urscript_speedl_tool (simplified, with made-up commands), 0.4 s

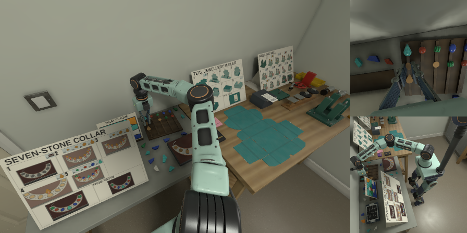R -177 660 661, 0 100 0, 83 0 56, 17. Base. Head -29 43. Camera 1556, 0 68 73, 100 0 0

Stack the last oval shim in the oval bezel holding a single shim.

speedl(in_tool([-0.003, 0.001, -0.028, 0.00, 0.00, 0.00]), a=5)
rq_move(225)
set_base([0.000, 0.000, 0.000])
set_head([0.00, 0.00])
